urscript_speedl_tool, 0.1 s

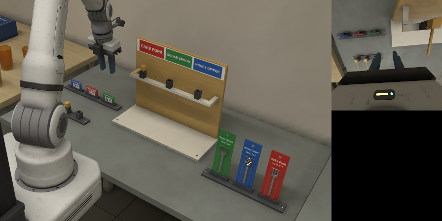R -172 716 1349, 8 99 11, 83 -1 -56, 34. Camera 933, 3 55 83, 100 -5 0

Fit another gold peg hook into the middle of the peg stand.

speedl(in_tool([-0.116, -0.170, 0.108, 0.00, 0.00, 0.00]), a=5)
rq_move(176)
